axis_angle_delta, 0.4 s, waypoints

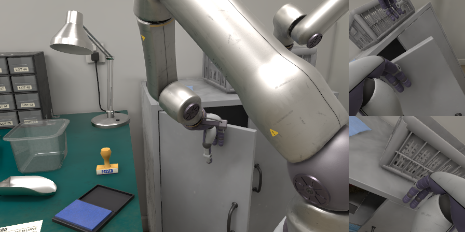R 487 -185 952, 0 0 -100, 83 -55 0, 64, tips 17 11 137, 26 92 138, 6 92 138, -15 92 134. L 419 90 815, 10 -24 -97, -54 80 -25, 64, tips 17 -11 137, 26 -92 138, 5 -92 138, -16 -93 134. Camera -154 553 1157, 82 -48 -31, -51 -86 -1

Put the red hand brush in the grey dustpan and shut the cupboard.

right rotation: 0.97 0.04 0.22 0.1; gripper: 6.4; thumb: 0.0 -0.1 0.0; index: 0.0 0.0 0.0; middle: 0.0 0.0 0.0; ring: 0.1 -0.1 0.0
left position: 4.4 -8.6 -0.5; rotation: -0.37 -0.54 0.75 2.3; gripper: 6.4; thumb: 0.0 0.0 0.0; index: 0.0 0.0 0.0; middle: 0.0 0.0 0.0; ring: 0.0 0.0 0.0
